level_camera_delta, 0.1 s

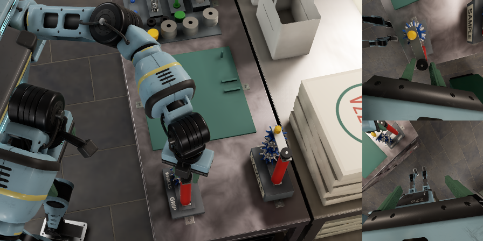R -232 931 461, 0 100 0, -21 0 -98, 110. L 19 1160 546, -1 100 1, 94 1 -33, 36. Base. Camera 1334, 0 86 52, 100 0 0

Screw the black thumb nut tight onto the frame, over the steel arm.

R500500500 L500500500500499500500 B500500500
